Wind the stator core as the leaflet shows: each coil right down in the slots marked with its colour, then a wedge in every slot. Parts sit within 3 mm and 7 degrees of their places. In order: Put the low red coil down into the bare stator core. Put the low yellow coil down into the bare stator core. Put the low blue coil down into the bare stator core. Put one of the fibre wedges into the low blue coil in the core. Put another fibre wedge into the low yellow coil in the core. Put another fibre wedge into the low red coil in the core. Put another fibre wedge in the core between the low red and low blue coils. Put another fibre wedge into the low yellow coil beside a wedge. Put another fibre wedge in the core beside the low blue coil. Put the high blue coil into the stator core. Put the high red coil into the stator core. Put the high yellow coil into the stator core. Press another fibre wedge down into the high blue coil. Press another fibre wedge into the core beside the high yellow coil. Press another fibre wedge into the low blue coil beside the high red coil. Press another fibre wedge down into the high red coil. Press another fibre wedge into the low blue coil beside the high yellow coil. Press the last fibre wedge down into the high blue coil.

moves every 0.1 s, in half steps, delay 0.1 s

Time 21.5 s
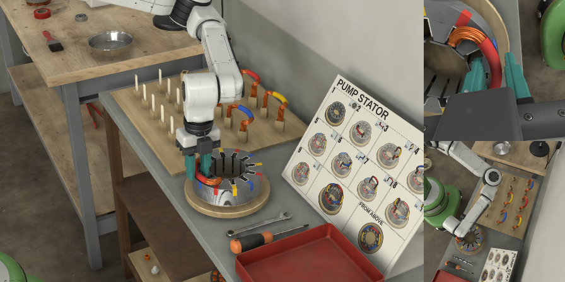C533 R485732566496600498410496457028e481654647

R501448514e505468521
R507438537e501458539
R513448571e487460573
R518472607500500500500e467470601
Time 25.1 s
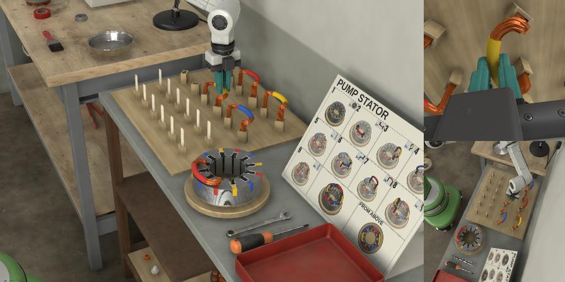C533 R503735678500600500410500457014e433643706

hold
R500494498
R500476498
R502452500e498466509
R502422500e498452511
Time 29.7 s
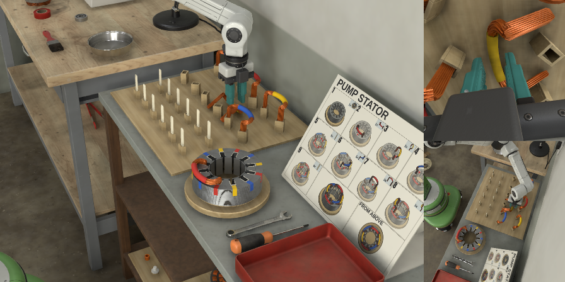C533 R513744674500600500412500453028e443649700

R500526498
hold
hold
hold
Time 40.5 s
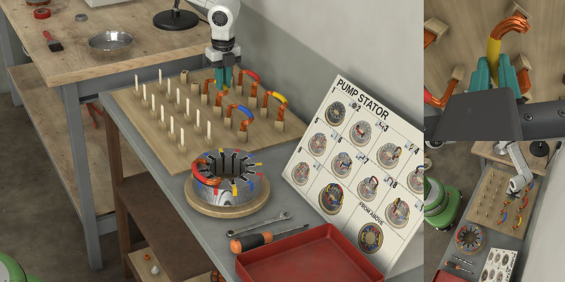C533 R503730678500600500410500457014e431645707

R504402476
R507416443
R513440408500506500500
R516462383500512500500e565478472
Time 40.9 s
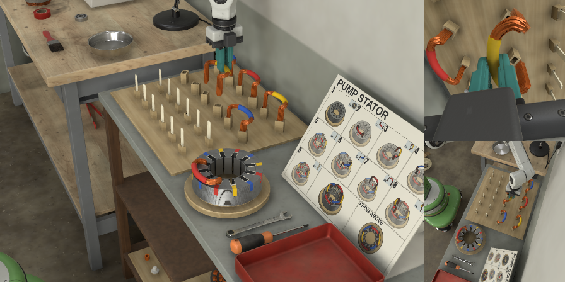C533 R505712671500600500410500457014e433635708

R517480368500522500500
R518490364500532500500
R518496364500540500500e586508440
R520498361500544498500e588502431
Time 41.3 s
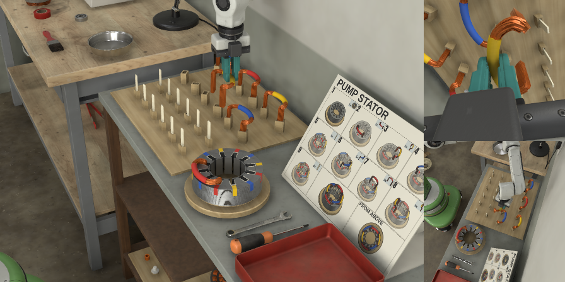C533 R509708644501600501403501474014e448633701

R520500361500546498500e586504423
R518500362498546499500e582504416
R518498362498546499500
R518498362500546498500
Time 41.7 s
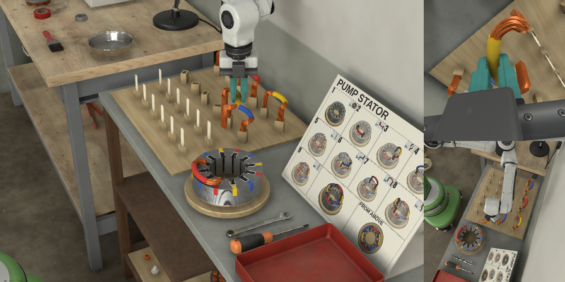C533 R513709614502600500400502508014e466633685

R518500364500546498500
R520498363500544498500e560502391
R519498366500542498500e551500389
R517498366500538498500e543504382
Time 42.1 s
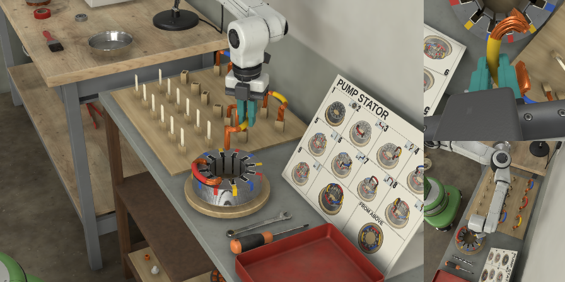C533 R517709586503600499408503540014e480635663

R516500387498530499500e531506398
R511498417498518499500e519502425
R507498453498510499500e510500456
R503498481
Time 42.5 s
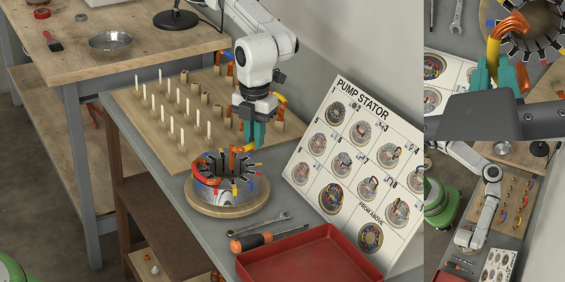C533 R520709564503600498417504556014e487636642

R501498498500500500500
hold
hold
R500514502
R500532502502500501500
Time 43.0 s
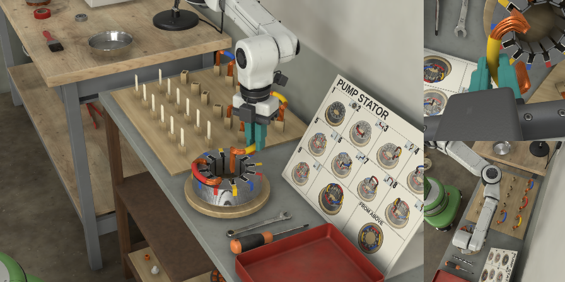C533 R520709563503600498418504557014e488636640

R498542500
R500540500
R500540500
R500542500
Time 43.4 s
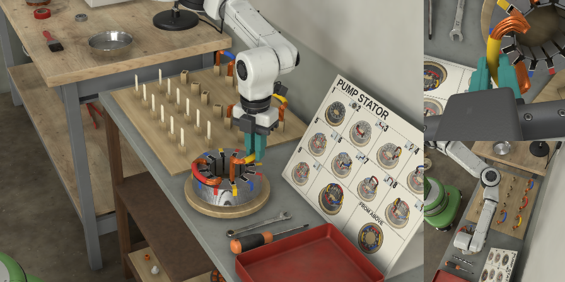C533 R520717563502600499418503557014e487640638

R498550500e496524491
R498554500e495526489
R498544500e496522491
R500528500e496518493
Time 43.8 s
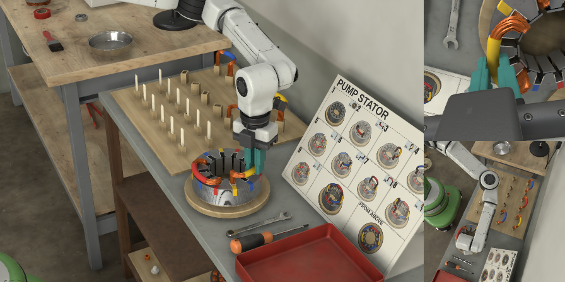C533 R520727563503600498418503557014e486646636

R500512500e498506499
hold
hold
R500498500500500500514
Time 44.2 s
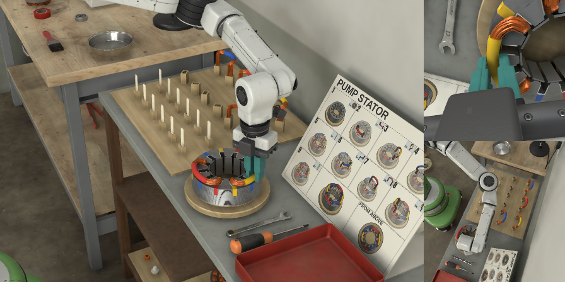C533 R520731563503600498418503557014e486648636

hold
hold
hold
hold
hold
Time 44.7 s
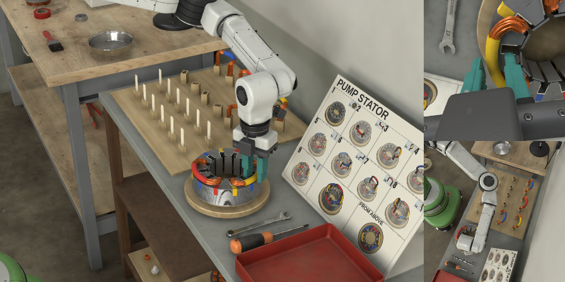C533 R520731563502600498418503557028e486648636

R498496500
R498480500
R499460504
R500446525500494500500
R500444551500488500500
